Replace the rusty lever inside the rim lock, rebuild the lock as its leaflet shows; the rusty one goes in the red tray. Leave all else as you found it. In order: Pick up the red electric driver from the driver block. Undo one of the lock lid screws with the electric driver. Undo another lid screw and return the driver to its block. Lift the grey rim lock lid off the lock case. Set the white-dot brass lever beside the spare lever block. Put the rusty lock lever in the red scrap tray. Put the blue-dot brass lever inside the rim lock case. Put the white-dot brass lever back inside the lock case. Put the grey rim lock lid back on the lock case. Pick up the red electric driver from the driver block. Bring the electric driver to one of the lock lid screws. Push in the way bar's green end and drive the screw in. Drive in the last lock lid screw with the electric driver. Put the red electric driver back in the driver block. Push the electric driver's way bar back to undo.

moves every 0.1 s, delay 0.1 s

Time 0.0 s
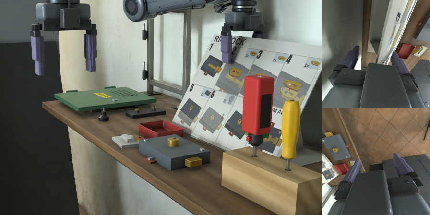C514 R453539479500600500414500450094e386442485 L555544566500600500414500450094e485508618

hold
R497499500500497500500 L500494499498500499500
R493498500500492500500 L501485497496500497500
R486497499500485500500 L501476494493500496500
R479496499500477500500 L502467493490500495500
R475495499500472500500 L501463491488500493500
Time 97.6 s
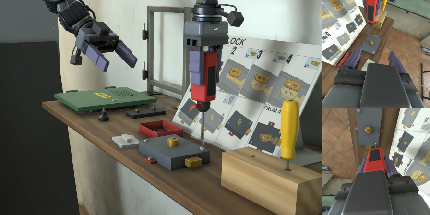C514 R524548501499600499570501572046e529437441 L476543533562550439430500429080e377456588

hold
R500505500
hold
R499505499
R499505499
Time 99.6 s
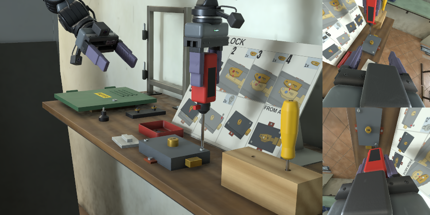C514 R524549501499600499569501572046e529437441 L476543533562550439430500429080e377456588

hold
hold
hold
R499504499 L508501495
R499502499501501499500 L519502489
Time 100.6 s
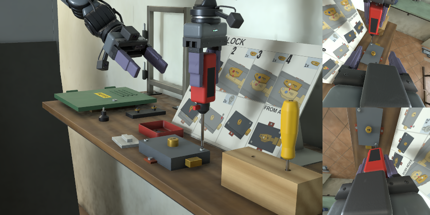C514 R524548501500600500568500573046e530437440 L501545519562550439430500429080e397470583

R501486500 L550513467e549522479
R500488501500501500500 L543519467e544522475
R500489500500503500500 L535522469
R500493500 L524519477
L514513486
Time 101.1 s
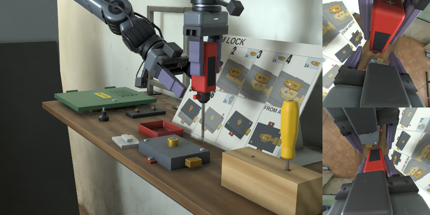C514 R524542501500600500570500571046e531433439 L523554502562550439429500429080e419481570

L506507494
hold
hold
hold
L505500506
R500499500 L510500510
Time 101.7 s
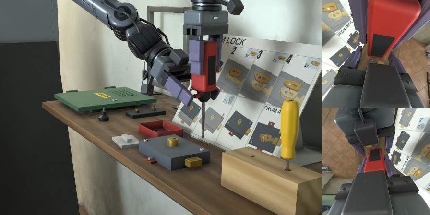C514 R524542501500600500570500571046e530433439 L524556501562550439430500429080e421482568

L510499510
L506500507
L504500505
L501500501
L498500498
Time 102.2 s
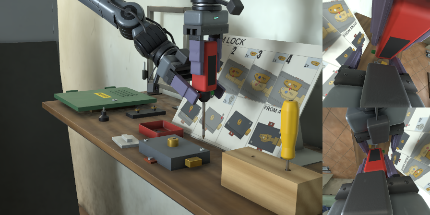C514 R524542501501600500570499571046e531433439 L528556504561550439429500429080e423481567

L495500495
L495500496
L498500498
hold
hold
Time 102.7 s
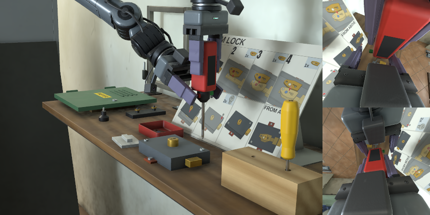C514 R524542501500600500570500571046e531433439 L526556503562550439430500429080e422482567

R500499500 L496496504
L490492510
L482486519
R501498499 L474481525
R503494494 L464484526e466481525
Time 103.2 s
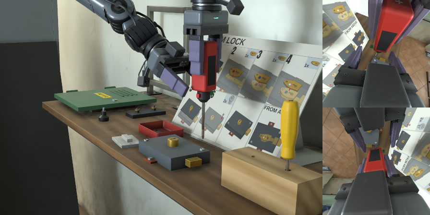C514 R524542501500600500570500571046e531433439 L519550510562550439430500429080e413477575

R508490485500502500500 L457491524
R516488471500505500500 L454493524
R523488459500507501500e515488459 L453493524
R527488451500508501500e514485452 L454493524
R528489448500508500500 L455494524
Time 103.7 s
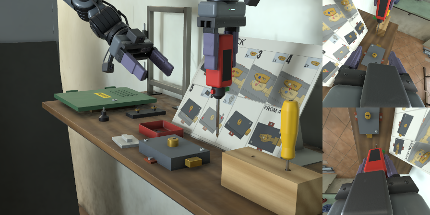C514 R534536483500600500577500564046e537427421 L493545524562550439430500429080e391466585

R527491450500508500500 L458495522
R524494455499508500500 L464496518
R518497467499506500500 L475496513
R511500480 L485497509
R505501491 L492499505
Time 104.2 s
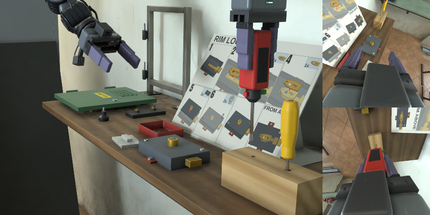C514 R545534462500600500584500555046e539425400 L476543533562550439430500429080e377457587

hold
hold
R501499500
R501500500
R500505500
R500511499e501504503
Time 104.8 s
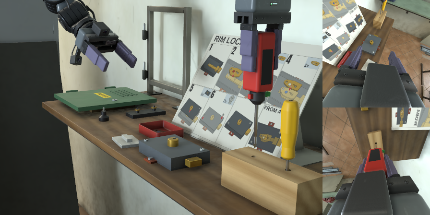C514 R546535462500600500584500555046e539426400 L475543533562550439430500429080e376456588

R500513499e500504504
R501512500
R501517500
R500524500
R500527500
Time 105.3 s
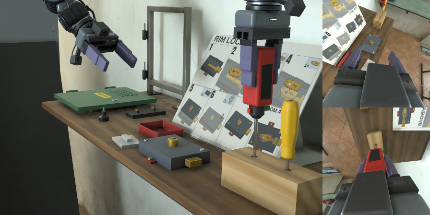C514 R546544461499600500584501555046e539431403 L476543534562550439430500429080e376457588

R500525500
R500518500
R500511500500500500530
R500505500
hold
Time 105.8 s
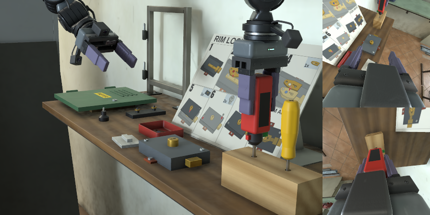C514 R545555461500600500584500555046e538437405 L475543533562550439430500429080e376457588

hold
hold
hold
hold
hold
R500492500500500500518
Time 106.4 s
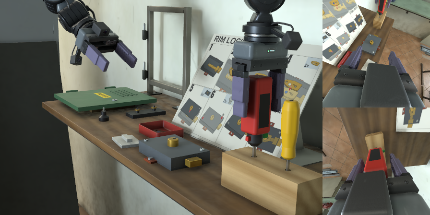C514 R545555461500600500584500555076e538437405 L476543533562550439430500429080e376457588

R500483500
R500471500e502480493
R497461498e501473487
R492454495e501471483
R486454492500500500500
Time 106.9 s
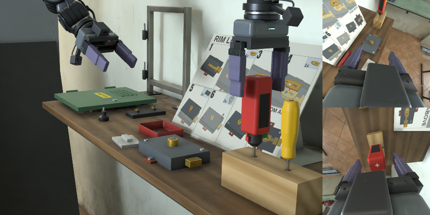C514 R544540461500600500584500555094e539426399 L476543534562550439430500429080e376456588

R478466486
R473479484
R478495487
R487505493
R494506497
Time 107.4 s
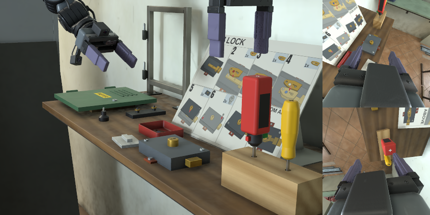C514 R533527454500600500584500555094e538422390 L476543533562550439430500429080e376457588

hold
hold
hold
hold
hold
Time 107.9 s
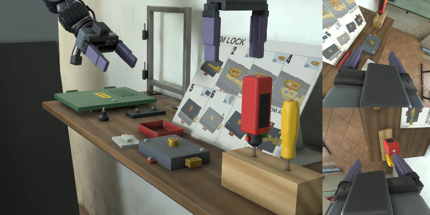C514 R533528454500600500584500555094e538422391 L476543534562550439430500429080e376457588

hold
hold
hold
hold
hold
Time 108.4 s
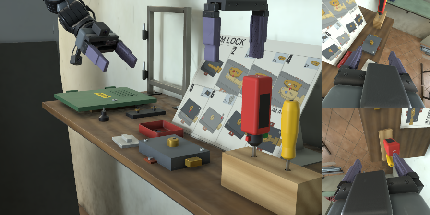C514 R533528454500600500584500555094e538422391 L476543534562550439430500429080e376457588

done
